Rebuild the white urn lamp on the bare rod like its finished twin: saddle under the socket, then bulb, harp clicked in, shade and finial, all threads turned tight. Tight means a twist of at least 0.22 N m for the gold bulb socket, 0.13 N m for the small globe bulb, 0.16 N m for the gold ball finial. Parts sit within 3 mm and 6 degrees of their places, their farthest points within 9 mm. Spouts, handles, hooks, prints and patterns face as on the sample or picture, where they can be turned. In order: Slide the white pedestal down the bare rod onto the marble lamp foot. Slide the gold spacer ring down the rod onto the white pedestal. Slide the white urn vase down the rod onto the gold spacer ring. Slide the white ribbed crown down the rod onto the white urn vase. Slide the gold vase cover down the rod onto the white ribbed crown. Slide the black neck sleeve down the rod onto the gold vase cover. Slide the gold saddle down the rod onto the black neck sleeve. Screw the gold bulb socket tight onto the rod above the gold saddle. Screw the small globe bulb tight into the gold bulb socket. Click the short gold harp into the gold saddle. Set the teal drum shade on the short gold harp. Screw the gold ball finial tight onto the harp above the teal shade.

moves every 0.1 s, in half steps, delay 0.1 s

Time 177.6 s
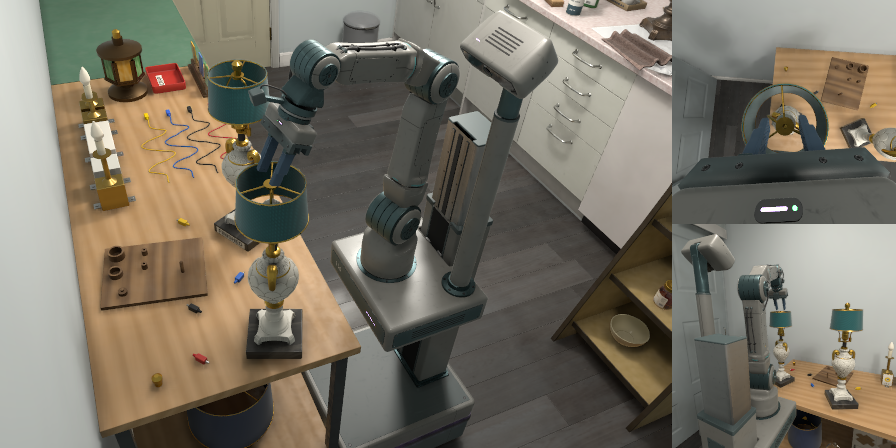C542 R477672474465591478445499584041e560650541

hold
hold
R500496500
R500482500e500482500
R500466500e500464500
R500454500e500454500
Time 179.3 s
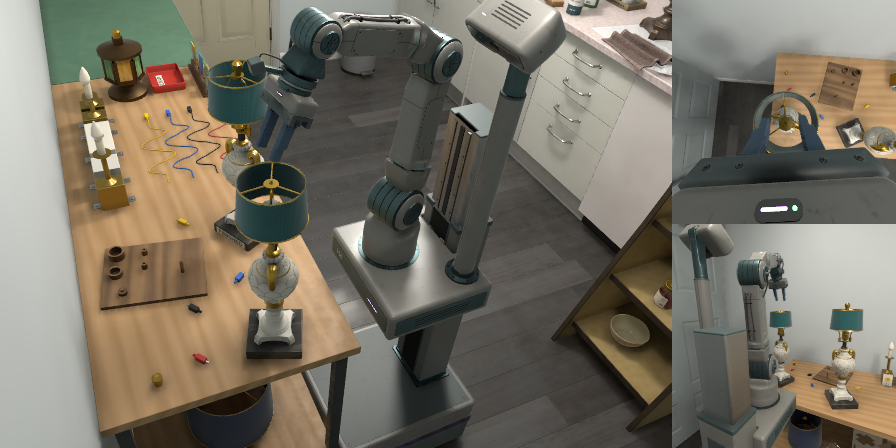C542 R477659474465591478445499584041e560637541

R502500501 B484500526
B478499536
R503500500 B473499544
B467499551
B463498556
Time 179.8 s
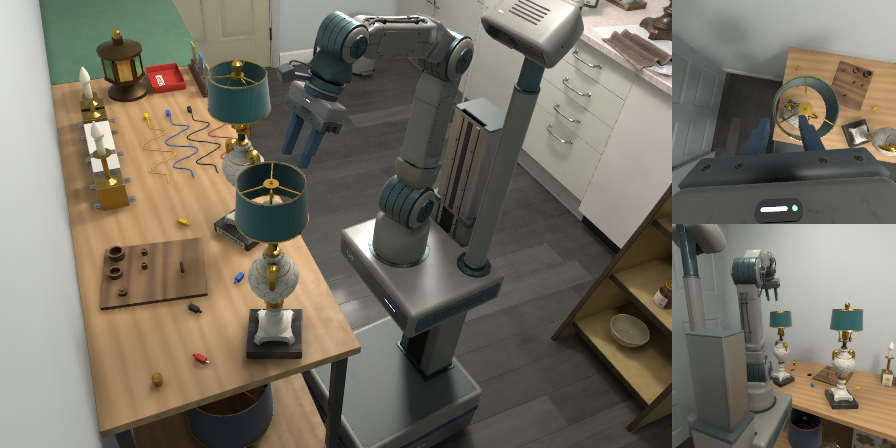C542 R495659468468591473435499576041e571637546

R502498501 B459498565
B456497572
B453497576
B451496580
B449496582
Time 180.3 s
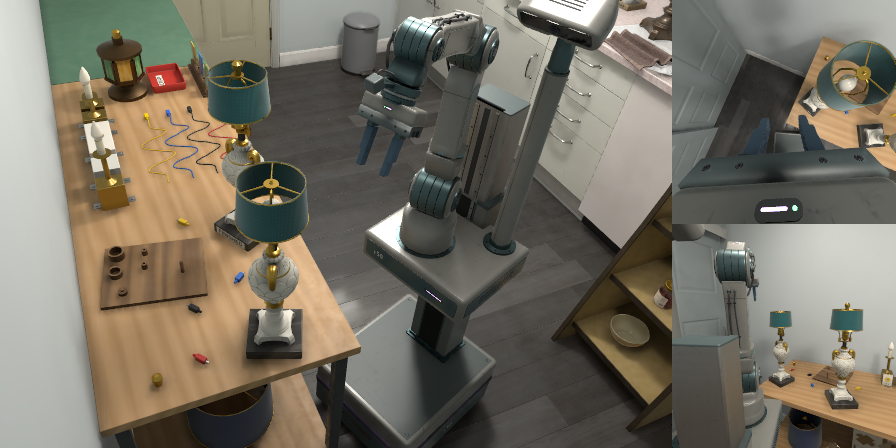C542 R530659465475591467420499560041e585637557

B448496584
B448496583
B449496583
R500500500 B451496581
B453496577
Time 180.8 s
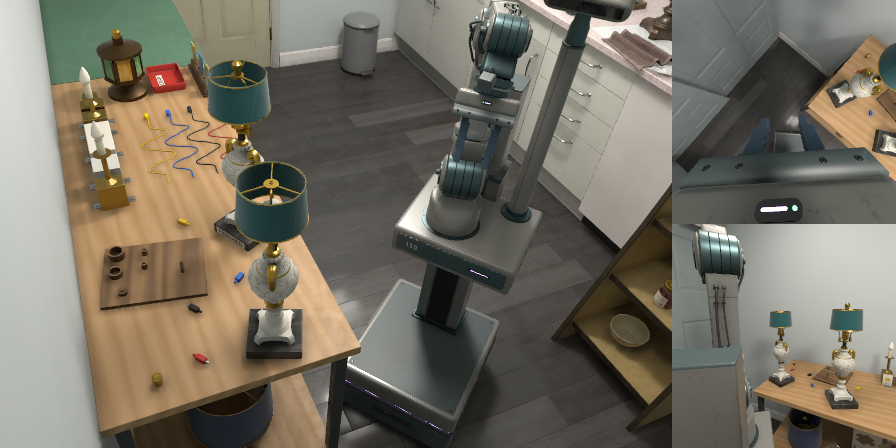C542 R576659473486591461405499533041e601637577

B455496572
R497500500 B458497566
B462497559
B467498552
B472498545
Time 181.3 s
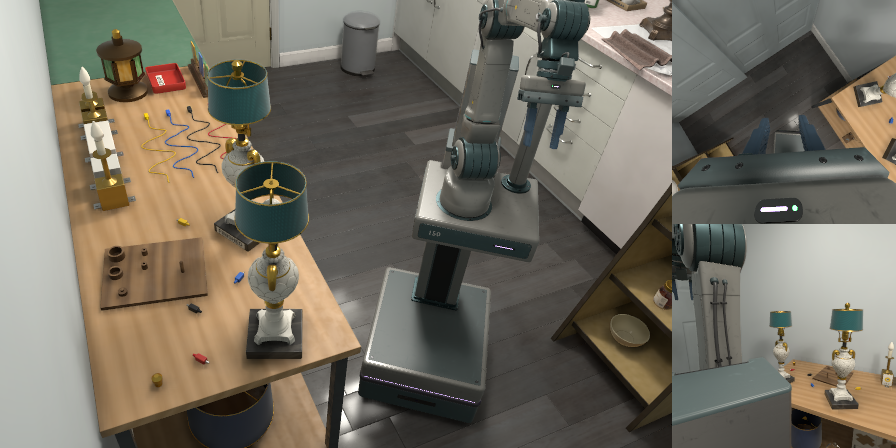C542 R612659491496591458400499507041e609637598

R498500499 B477498536
B483499528
R497500498 B489499517
B495499509
B500499503
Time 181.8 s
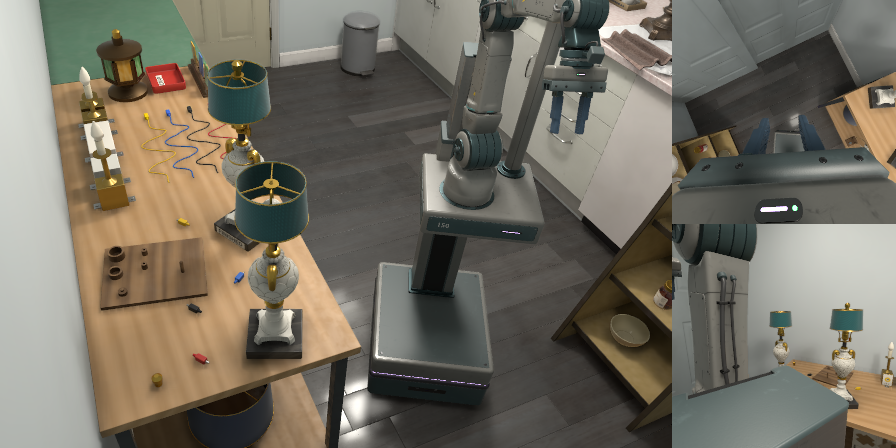C542 R627659503502591458400499494041e611637608

B507499501
B514499500
B521499502
B527499503
B533500503
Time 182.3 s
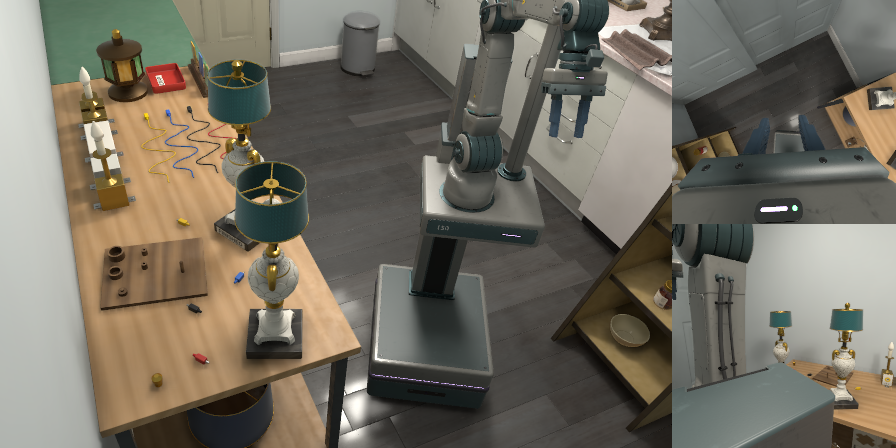C542 R625659498501591458400499496041e610637604

B539500502
B545500500
B550500498
B555500497
B559500496
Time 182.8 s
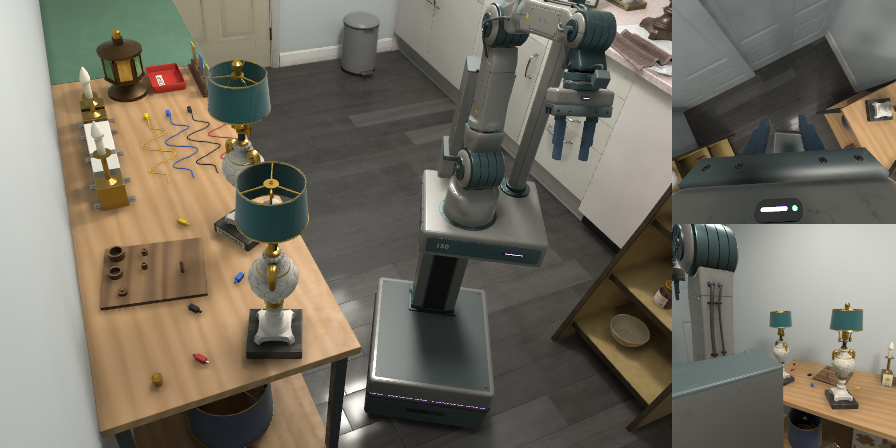C542 R621659477500591458400499497041e608637582

B563500494
B567500494
B570500493
B572500492
B574500490
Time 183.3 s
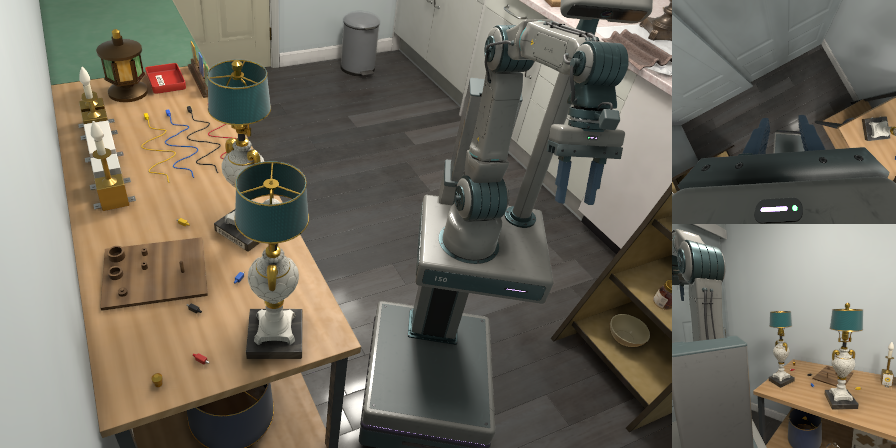C542 R613659443499591458400499501041e603637549

B575500490
B576500489
B576500489
B575500488
B573500488
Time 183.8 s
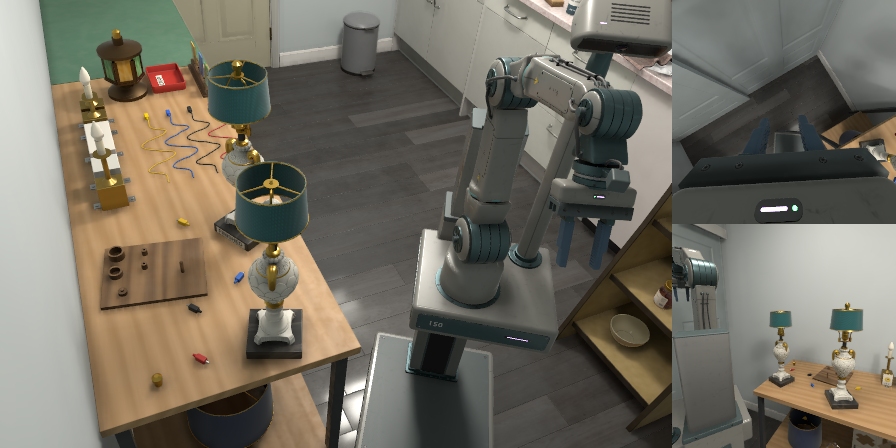C542 R602659404498591458400499504041e596637510

B572500488
R499500502 B570500488
B567500488
B563500488
B560500490
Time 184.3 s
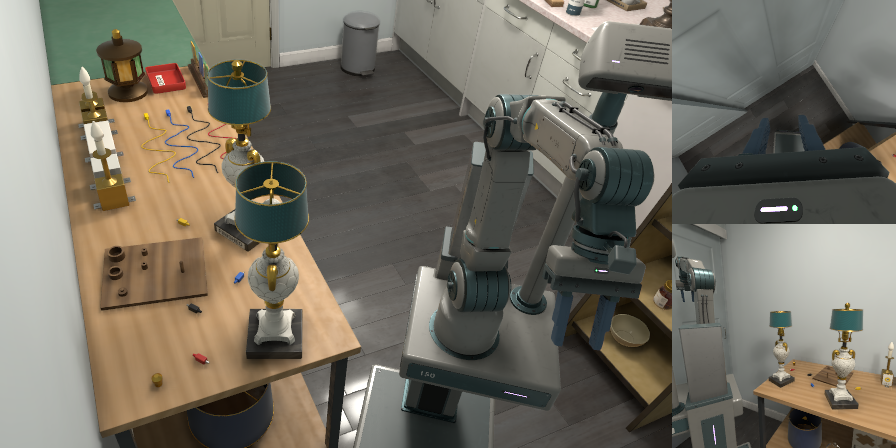C542 R588659364496591459400499509041e587637468

B555500490
B550500491
B545500492
B540500494
B534500494
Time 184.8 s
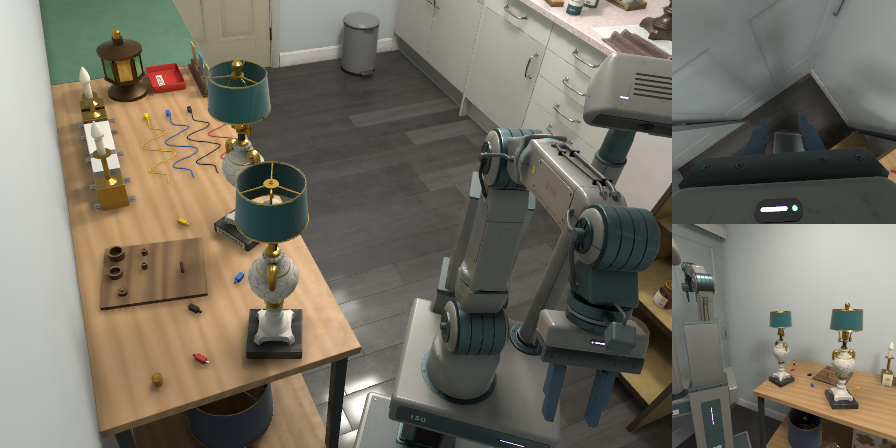C542 R578659338495591459401499512041e580637443

B527500495
B521500496
B514500497
B508500498
hold
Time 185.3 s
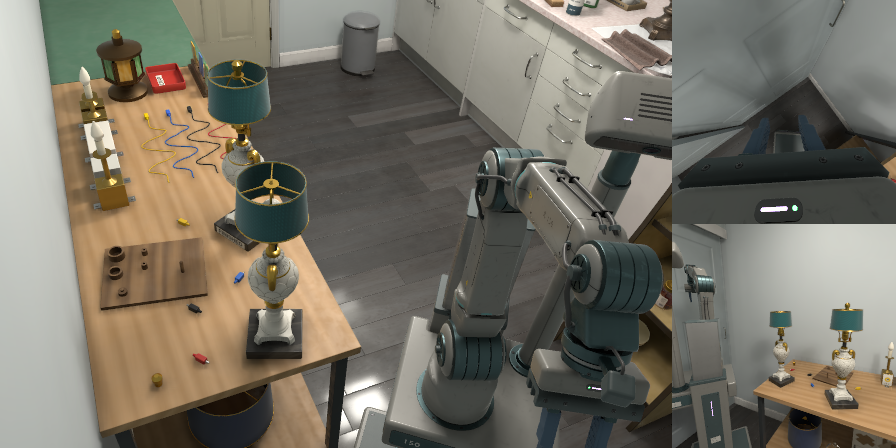C542 R574659327494591459401499513041e578637434

hold
hold
hold
hold
R489490504500500500507
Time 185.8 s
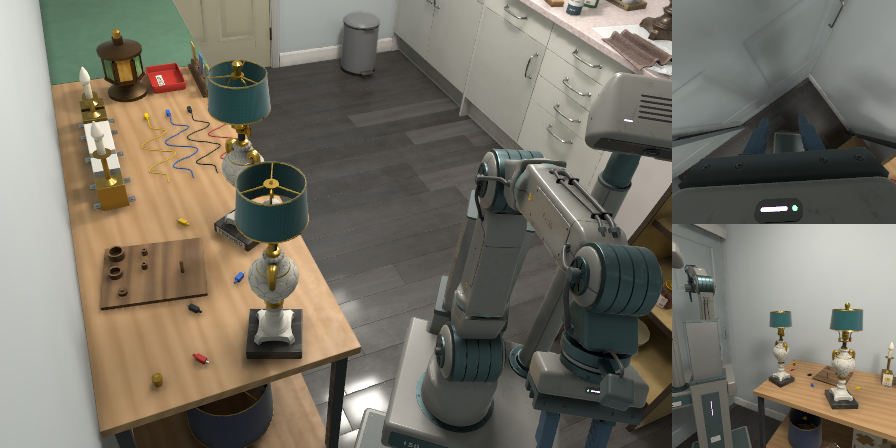C542 R573659327494591459401499513041e578637433

R476482512503500500500
R448492525506502499500
R422510536507502498500
R402530546508502496500
R391542553511502496500
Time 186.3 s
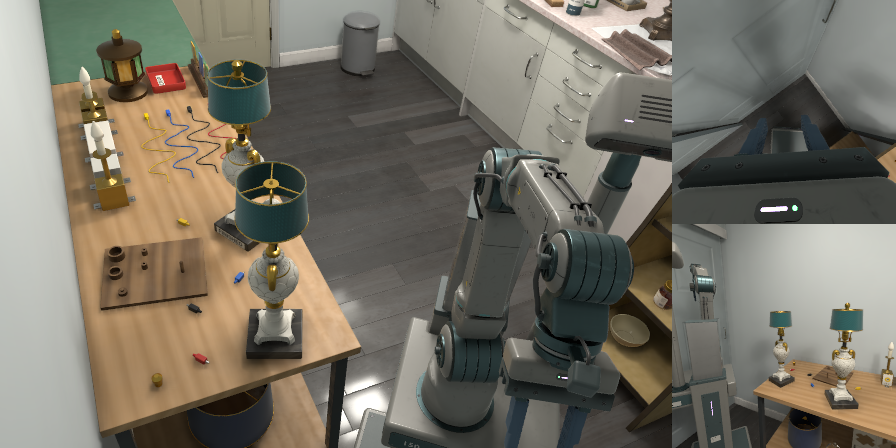C542 R561659333495592462401500514048e577638436

R390554554512502497500
R391558553512502497500
R393560554514502498500
R396564554515504497500
R399566553515504497500
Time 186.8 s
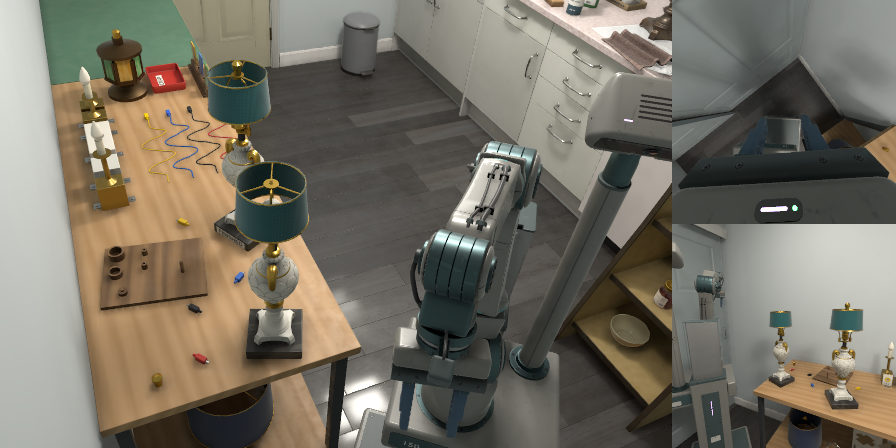C542 R536672346498596471401502515048e576638438

R400568555512504497500
R402570556511504499500
R403570557511504499500
R403572557511504499500
R405574555511506499500
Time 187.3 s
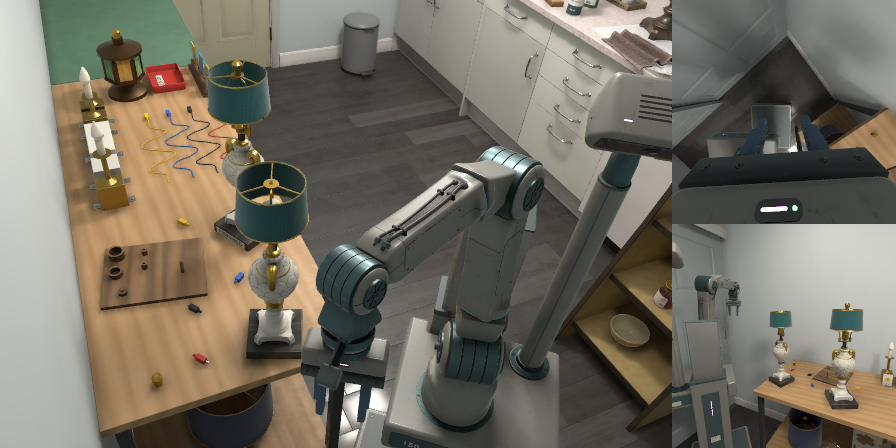C542 R507691362501599483402504519048e573637428

R406574557510506500500
R409574556510504500500
R408576558507504500500
R408578558507506500500
R410578562507506500500
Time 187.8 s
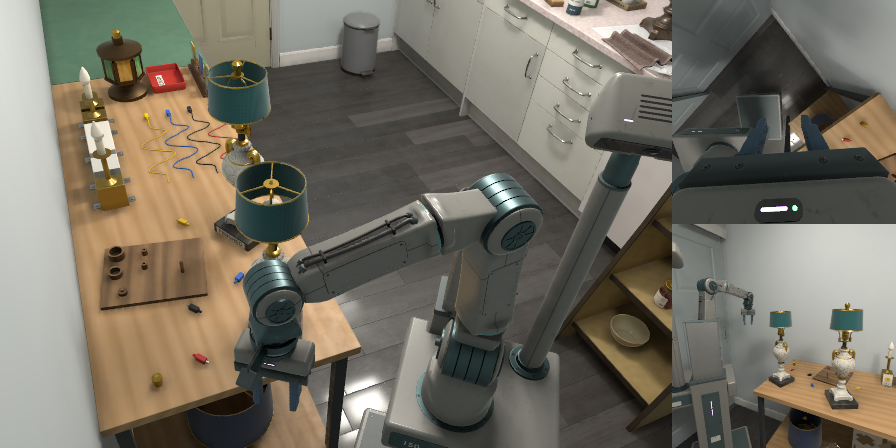C542 R483711377502600491403504524048e564639405

R413578561506504502500
R413578564504504501500
R414578565504504501500
R416580564504504501500e406550458
R419580564503504502500e405554470
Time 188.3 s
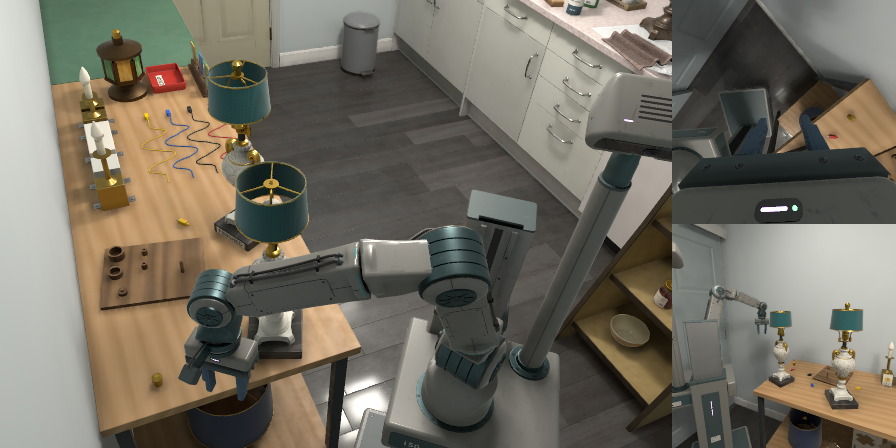C542 R463730393502600495404503528048e546646392

R419578566503504502500
R419578569503504502500
R419578569
R422578569502502501500
R424578570502502501500
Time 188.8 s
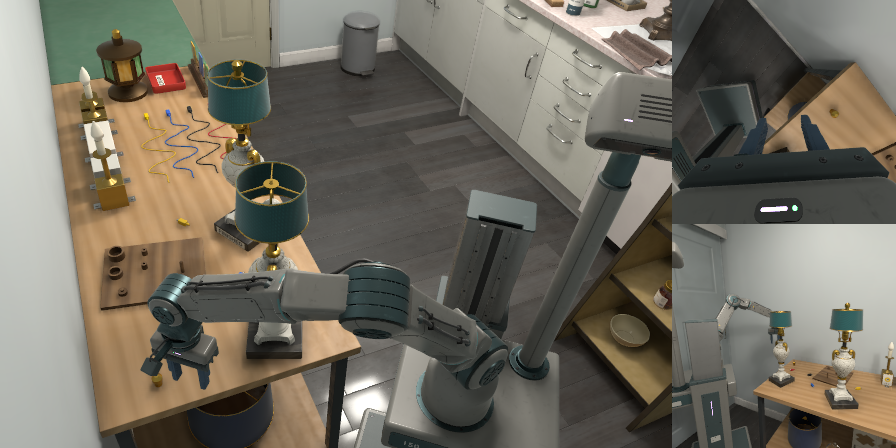C542 R440753413501600498405502531048e515666391

R424580570502502501500
R424580570502502501500e420586539
R428580568e426590544
R434580563
R446576554500500503500
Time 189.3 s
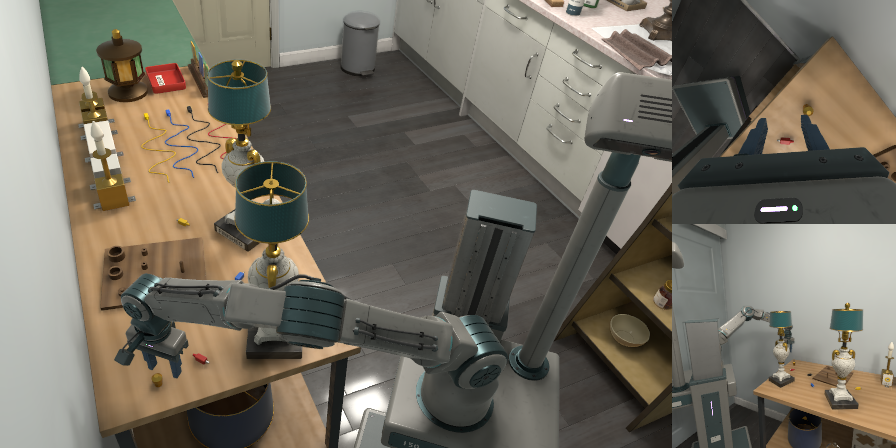C542 R422772431502600499405502532048e498684400

R463562535
R480546513
R493524502
R497508500
hold
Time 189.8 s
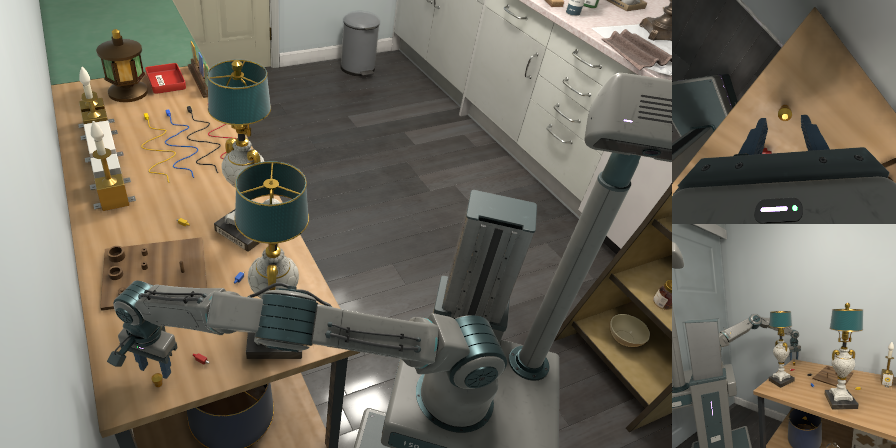C542 R414787439501600499405501532048e490697408

hold
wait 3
R502498501
hold
hold
hold
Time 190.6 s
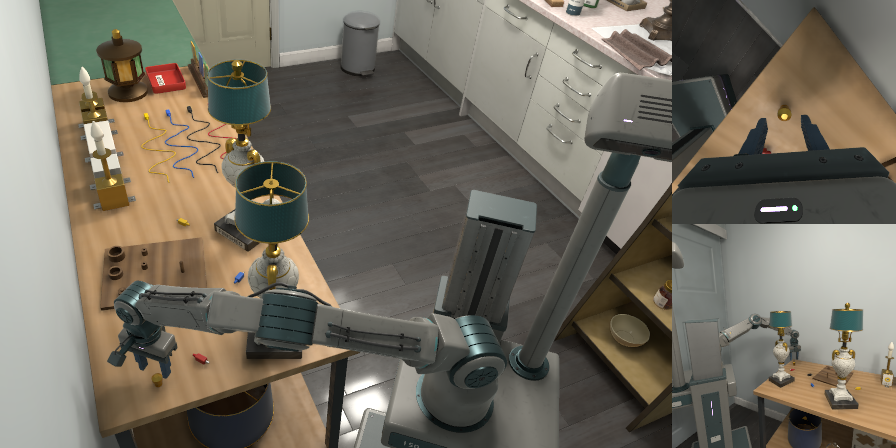C542 R414787439500600499405500532048e490697408

R499514502501502498500
R497528500
R498538499
R500536500
R502528501
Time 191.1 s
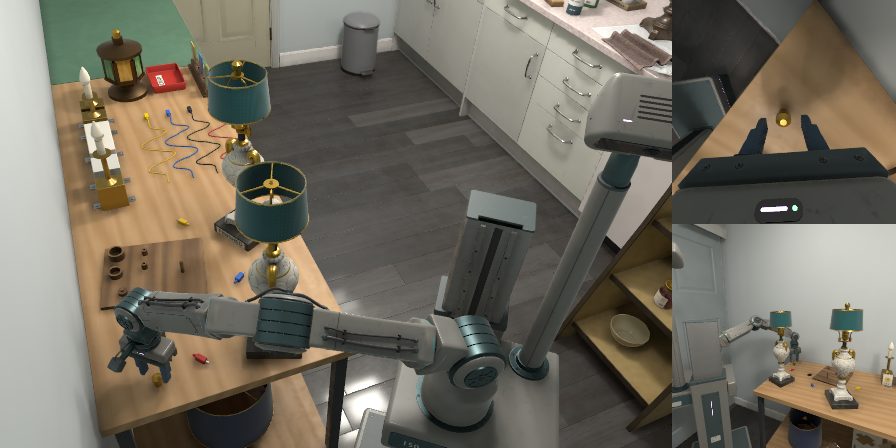C542 R414792439501600500406501533048e489700408

R500518500
R500510497
R501504498
hold
R500500500500500500460
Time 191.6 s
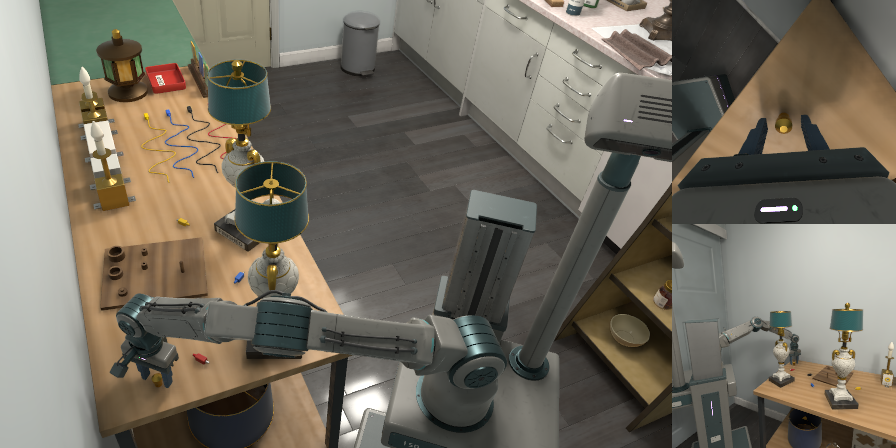C542 R414796439501600500406501533048e488703409

R500500497500500500460
R501500498500500500464
hold
hold
hold
R500482500
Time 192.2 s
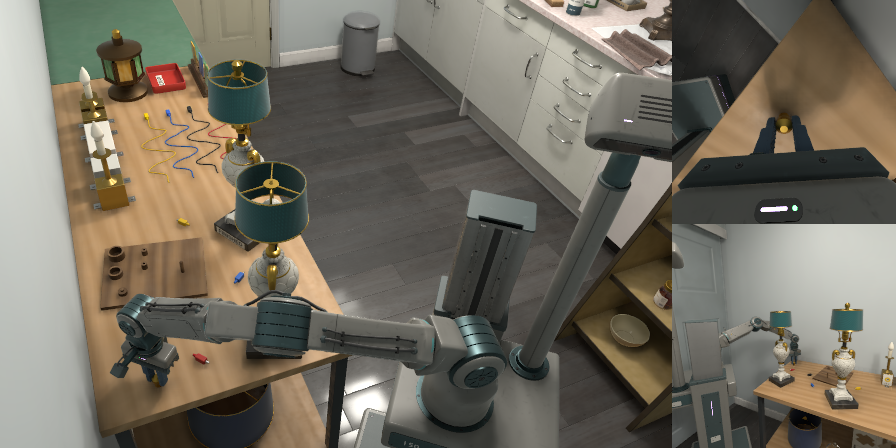C542 R414796439501600500406501533023e488702408

R500462500
R502438501500496500500e510472493
R502420504501492498500
R504398508501486498500
R507378510500482500500
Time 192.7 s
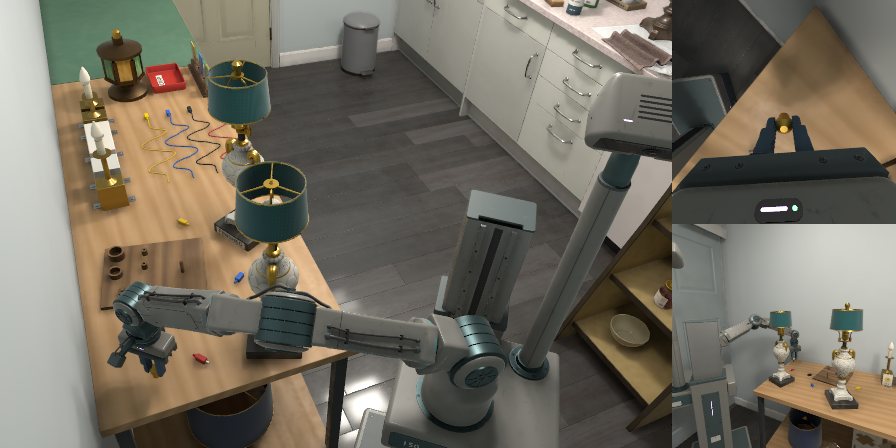C542 R414785439501600500405501531023e490697408

R516370509500478500500
R523370503500476500500
R529372492498474499500e541436496
R533372483498474499500
R538376471500474500500
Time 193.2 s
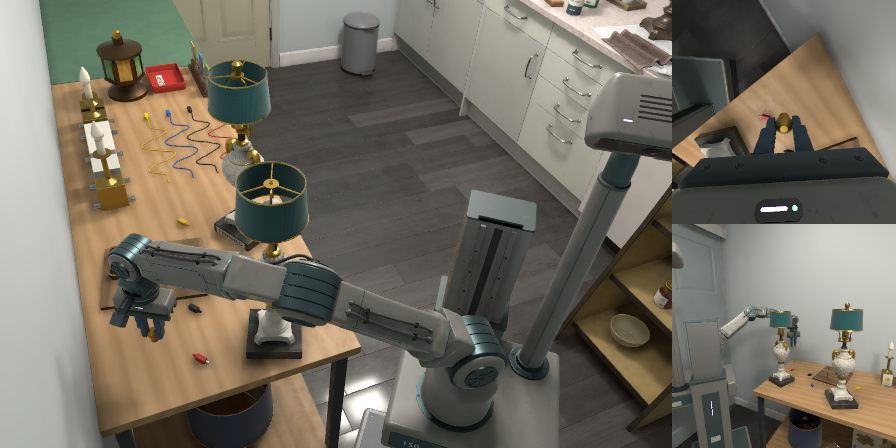C542 R419748440501600500400501508023e501676408

R542380464501472498500
R546382462501472498500
R549384462500474500500
R556384467498474499500
R559386472498476499500e556452495
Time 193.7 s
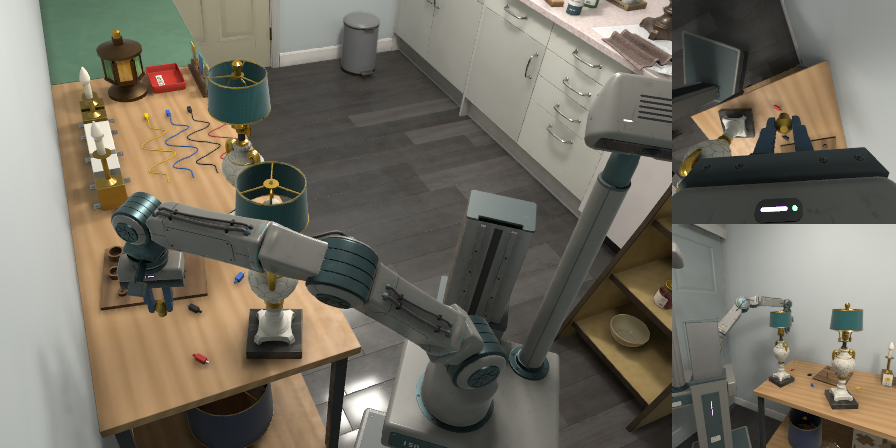C542 R429720431501600500401501486023e513663406

R562386482500476500500e556456500
R564388491501478498500e555460507
R570390511500478500500e552462517
R569396528498480499500
R569406551498482499500
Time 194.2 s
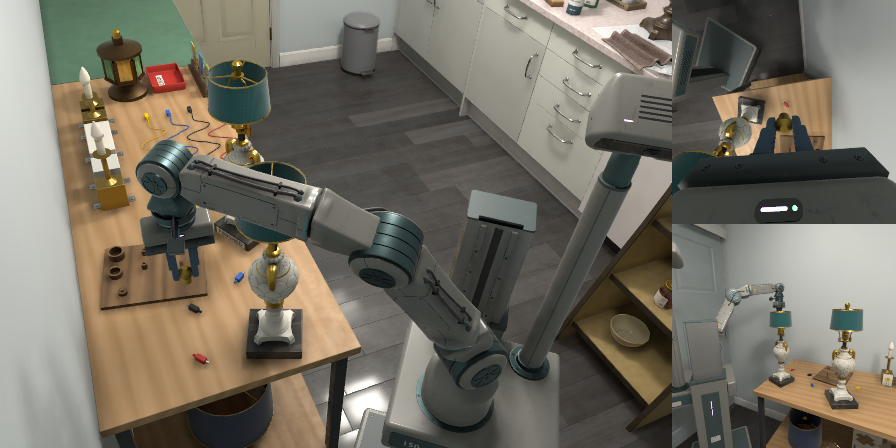C542 R446690428501600501406501465023e529651407

R569416571501484498500
R566432591501486498500
R561444602500488500500
R556460611498490499500
R554474614500490500500
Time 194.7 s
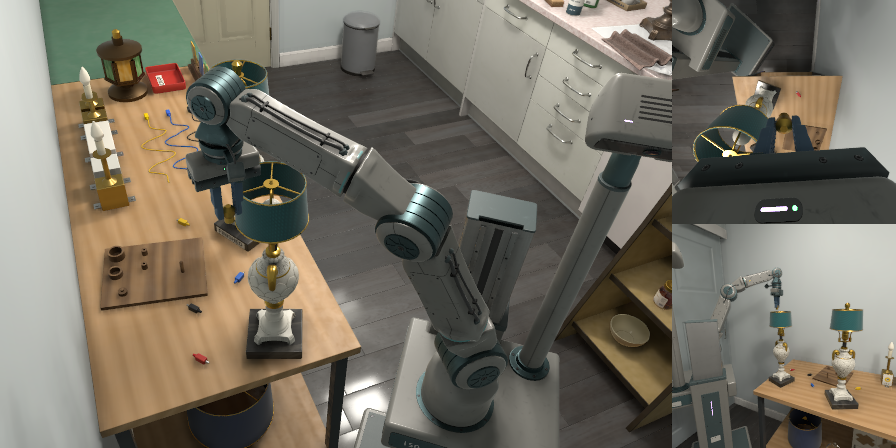C542 R465669450501600500413501451023e539645419

R548488605500492500500
R542498590501494498500
R533506566501496498500
R524510541
R519510522
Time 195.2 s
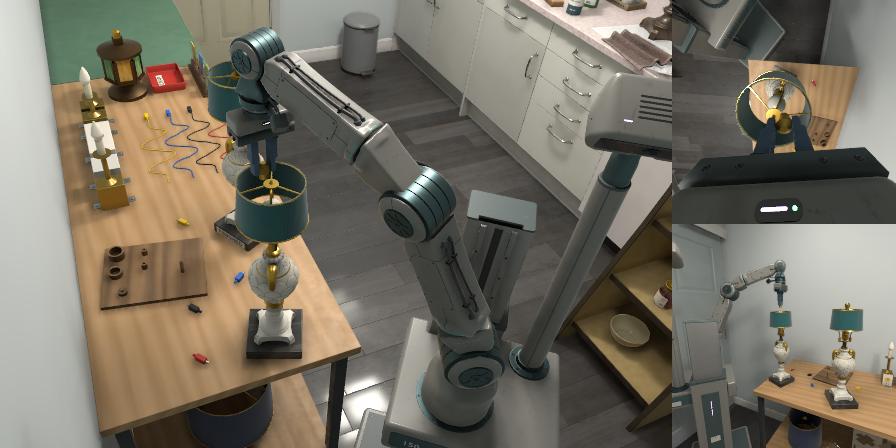C542 R475667472501600500416501446023e540645426

R511508511
hold
hold
hold
R498506499
